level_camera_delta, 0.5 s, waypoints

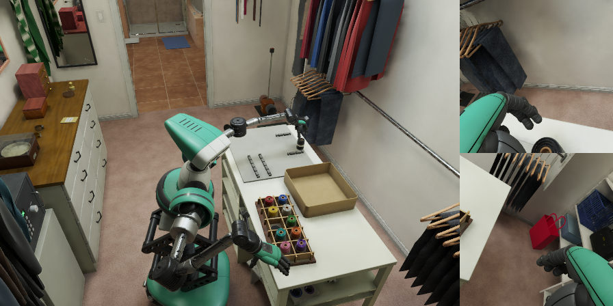R 137 1009 682, 0 100 0, 100 0 -2, 96, tips 15 -12 123, 21 106 124, 4 106 125, -13 107 122, -28 104 102. L 473 1184 1767, 19 97 -14, -59 0 -81, 59, tips 15 -10 124, 24 -84 126, 7 -84 125, -9 -41 65, -22 -39 59. Base. Camera 1293, 0 60 80, 100 0 0

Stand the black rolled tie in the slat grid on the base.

R500500500 L499524500499500499500t500500500i500501500m500500500r500500500l500500500 B500500500
